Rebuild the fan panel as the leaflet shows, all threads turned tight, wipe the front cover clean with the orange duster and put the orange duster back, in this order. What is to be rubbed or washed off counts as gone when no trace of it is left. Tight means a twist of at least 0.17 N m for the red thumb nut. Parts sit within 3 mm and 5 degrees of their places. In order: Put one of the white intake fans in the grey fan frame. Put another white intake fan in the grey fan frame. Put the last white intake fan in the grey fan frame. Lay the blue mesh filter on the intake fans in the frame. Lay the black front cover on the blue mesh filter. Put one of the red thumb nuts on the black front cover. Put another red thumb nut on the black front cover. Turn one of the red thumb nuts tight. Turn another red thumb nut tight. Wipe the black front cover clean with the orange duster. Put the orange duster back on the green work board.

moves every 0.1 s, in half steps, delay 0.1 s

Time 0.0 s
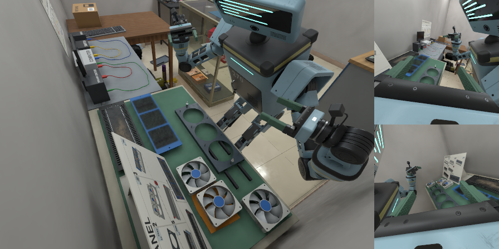C548 R500584457516506401403518485110e505653533 L571586350429508570571505570110e638651332

hold
B500498500
B500492502
B501483503
B501476504
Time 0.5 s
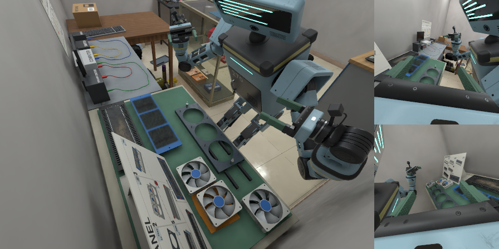C548 R499584459517507402403518485110e502653536 L570586352429507570571505571110e636651335

B501472505
B501470506
B501471506
B501474505
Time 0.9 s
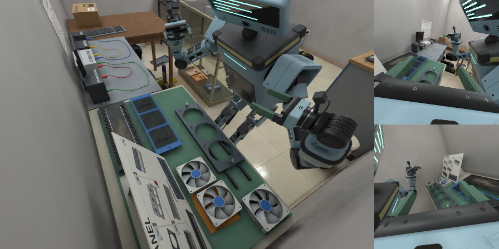C548 R492584469518506402403518483110e495653545 L565586363428508569569505572110e632651347

B501480504
B500488502
hold
hold
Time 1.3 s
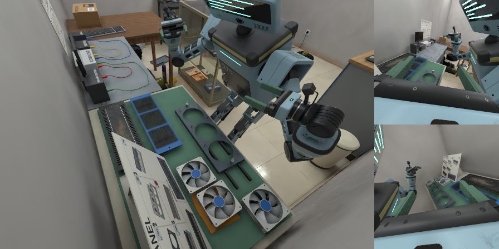C548 R489584474519506402403518482110e491653550 L562585369427508568569505572110e630651352

hold
hold
hold
hold
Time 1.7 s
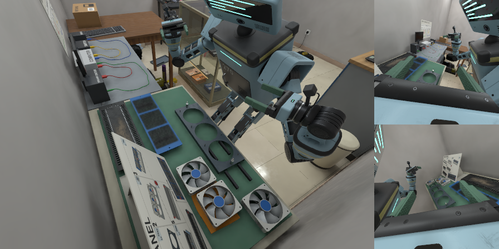C548 R489584473519506402403518482110e491653549 L563586368427508568569505572110e630651352

hold
R500498500e501496507 L500498500
R501486502e505472537 L501486502e507484499
R501468502498500501500e509444562 L501468502498500501500e514464501
R503456503e513426567 L503456500e516452500
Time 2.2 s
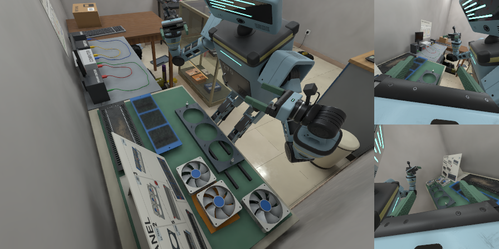C548 R490581473519506402403518482110e492647557 L563583368427507568569506572110e631647352

R501458502e514426558 L503458500e515452503
R499468498e518434550 L499468498e513460507
R496486498502500499500e517452543 L496488498502500499500e511478507
R496502498e510478528 Le507494505
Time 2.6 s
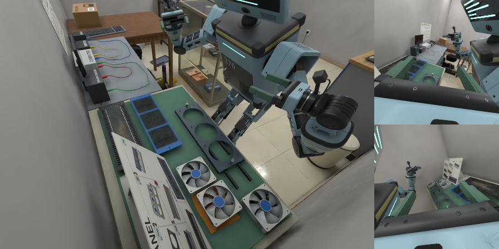C548 R490573473519506402403517482110e495635566 L563575368427507568569506572110e634639352

hold
L500498500
hold
R501498502500500500460 L500500500500500500460
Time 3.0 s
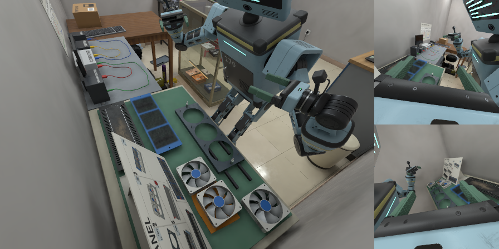C548 R489574473519506402403518482110e496632570 L563575368427507568569505572110e635638353

R496508498504504499460 L489512493501498492460
R488520494510510497460 L473532483502496483460
R479530494517516496460 L457550473500494474464
R472538491523520494460 L448562465500492469500
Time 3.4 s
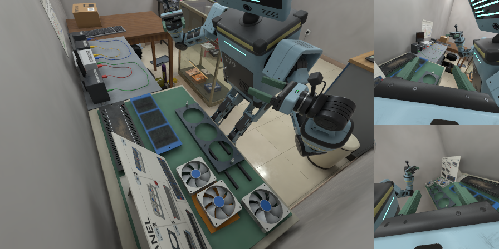C548 R488576472516510402403519486074e496631571 L560579366427511567568501573076e636637352

R471542490525522493460 L447568463501488466500
R471544490525524493460 L448568462499484464500
R471544493525524493469 L451566462498482466500
R471544493526524494500 L454564463496482467500
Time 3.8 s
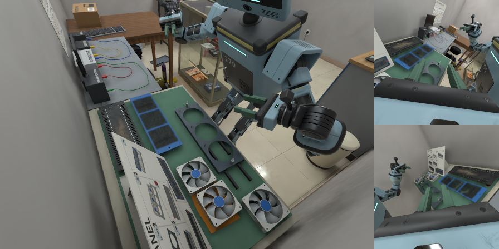C548 R482585470501528404403525507017e496622578 L548593358427530561560484579055e639630349

R471544493526524494500 L457564463496480467500
R471544496525522493500 L458562462495478468500
R471544496525522493500 L463560463494476471500
R472544494526524494500 L465556467493474472500
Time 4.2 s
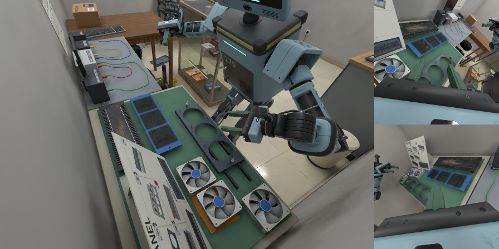C548 R476595468487546412408527528000e493614579 L538607350429549550542473587055e639621344

R472542494526524494500 L468554467491474474500
R472542494525524493500 L469552466490474475500
R473544496525522493500 L472550469490474475500
R473544496526522494500 L475548469488472476500
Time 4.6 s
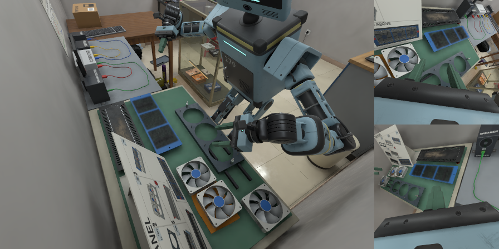C548 R468606467474565428418524551000e486613569 L530621342433568531516473595055e635615340

R473542496526524494500 L479546471488472476500
R476540496525524493500 L482544471487472477500
R475540497525524493500 L483542473485472479500
R475542497526522494500 L486540473486472480500
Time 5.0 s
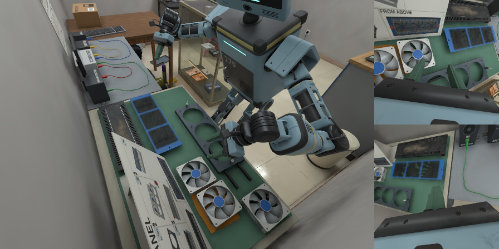C548 R463615466467579448430516569000e480614558 L526631335443581511491481598055e627616339

R476542496526522494500 L487538475486472480500
R477540498525522493500e482492455 L488536476485472481500
R480534498522520495500e483482467 L494530479485474484500
R483528498517516496500e487476477 L496524485487480487500
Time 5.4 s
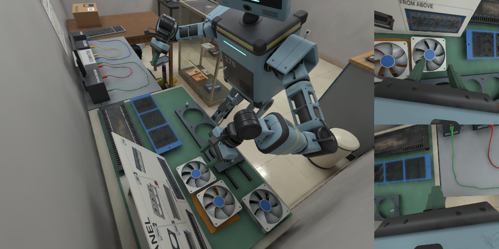C548 R457624465464588470443505582000e476612549 L523640329455589491468494595055e619618339

R490516500510510497500e493482488 L497512490492488491500
Re496492495 L499506496
R500502500
R500500500
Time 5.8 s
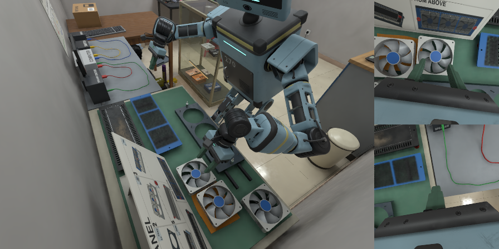C548 R455628465464591478448500585000e475610548 L523643328461591483461500592055e616619339

hold
hold
L484520493
L469538484498500501500
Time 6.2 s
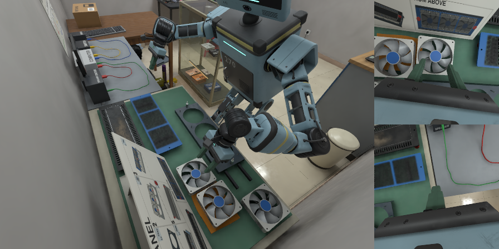C548 R455627465464591478448500585000e475610548 L523642328461590483461500592055e616619339

L467552485
L474554487
L487544493
L496530498
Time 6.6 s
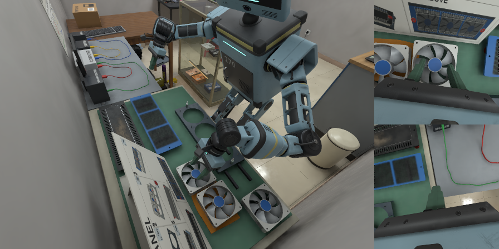C548 R455627465464591478448500585000e475610548 L516654324460590483461500592055e611624341

L500514500
hold
hold
hold
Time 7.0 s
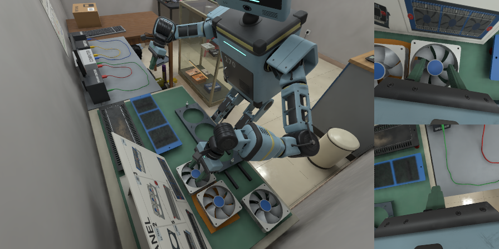C548 R455627465464591478448500585000e475610548 L515656324460590482461501592055e611625342

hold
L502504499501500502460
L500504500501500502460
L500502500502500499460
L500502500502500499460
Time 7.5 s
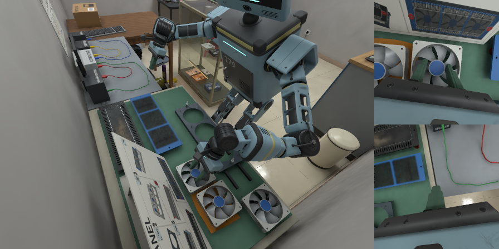C548 R456627465464591478448500585000e475610548 L516656324459590483461500592040e612625342

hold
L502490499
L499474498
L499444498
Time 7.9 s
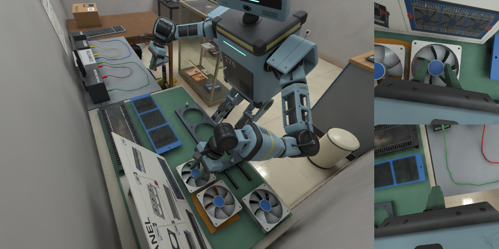C548 R455627465464591478448500585000e475610548 L516655324460590483461500592040e612625342

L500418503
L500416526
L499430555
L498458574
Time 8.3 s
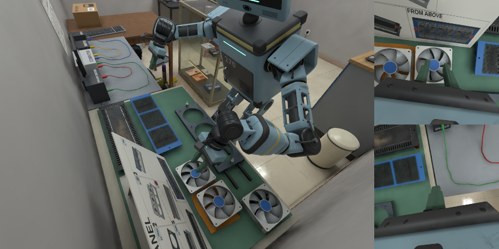C548 R455627465464591478448500585000e475610548 L516640326459590483461500592025e609620340

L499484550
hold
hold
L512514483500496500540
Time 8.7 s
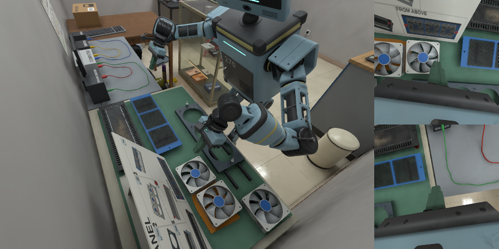C548 R455627465464591478448500585000e475610548 L516635337460590483461500592000e606619340

L523528465500494500540
L530534458500494500540
L527530460500494500535
L517518476
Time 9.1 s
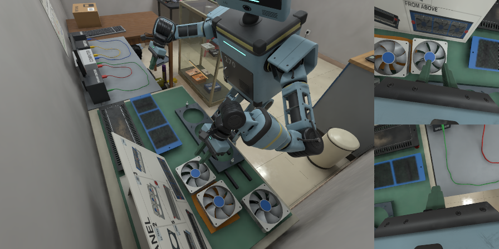C548 R455627465464591478448500585000e475610548 L520640331460590482458500591035e612620339

L505506493500498500500
hold
hold
L487520493
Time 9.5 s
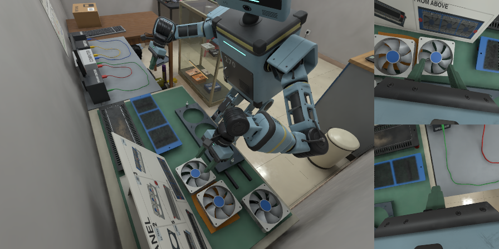C548 R455627465464591478448500585000e475610548 L522642328461590481456500590055e615620339

L471542487
L469554487
L476554489
L488544494
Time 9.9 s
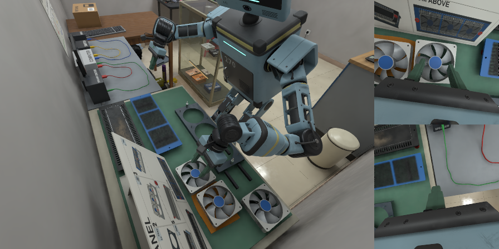C548 R455627465464591478448500585000e475610548 L516651325461590481456500590055e611624341

L496530498
L500514500
hold
hold
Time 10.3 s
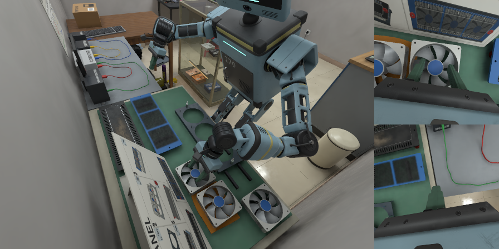C548 R456627465464591478448500585000e475610548 L515656324461590481456500590055e611625342

hold
L500504500502500499460
L500504500502500499460
L500504500500500500460
L502504499500500500460
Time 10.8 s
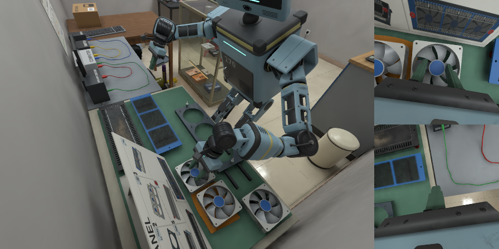C548 R455627465464591478448500585000e475610548 L515656325461590481456500590040e611625342

hold
hold
L502496499
L500480497
L499454498
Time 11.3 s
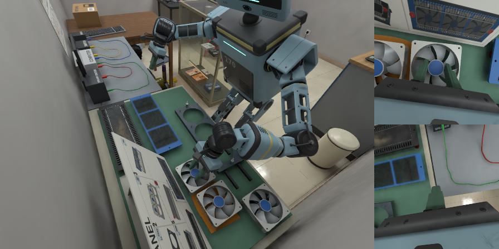C548 R455627465464591478448500585000e475610548 L515656325461590481456500590040e611625342

L498424501
L500414518
L500420544
L498446571500502500500
